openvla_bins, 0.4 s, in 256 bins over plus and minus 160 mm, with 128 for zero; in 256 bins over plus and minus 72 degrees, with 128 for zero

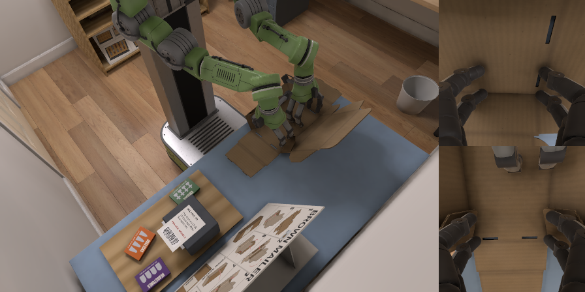R 179 -52 1069, 22 41 89, 67 59 -44, 91, tips 18 -54 147, 18 53 147, -18 54 147, -18 -54 147. L 300 -110 1114, 22 65 73, 74 -60 31, 70, tips 19 42 146, 18 -43 146, -18 -43 147, -18 43 147. Base. Camera 939, -9 -52 -85

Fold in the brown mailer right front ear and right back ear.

124 108 97 125 122 112 162 128 136 127 128 121 127 128 123 127 128 133 127 129 120 118 128 126 128 173 128 128 128 128 128 128 128 128 128 128 128 128 128 128 128
